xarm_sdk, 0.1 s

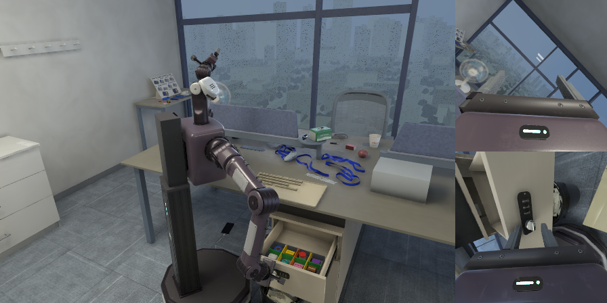R 203 -404 101, 60 44 -67, -55 -39 -74, 41. L 294 440 999, 56 77 30, 46 -60 65, 110. Base. Camera -390 -1376 1179, 35 86 -38, 92 -40 -5
right.set_servo_cartesian([202.9, -403.7, 101.5, -132.4, 0.5, -54.2])
right.set_gripper_position(319)
left.set_servo_cartesian([294.2, 440.1, 999.2, 65.1, -43.9, 161.6])
left.set_gripper_position(850)
base.move(0.0, 0.0, 0.0)

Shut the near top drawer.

right.set_servo_cartesian([236.6, -381.6, 98.1, -126.1, 0.1, -54.1])
right.set_gripper_position(322)
left.set_servo_cartesian([294.5, 440.0, 999.3, 65.1, -43.9, 161.6])
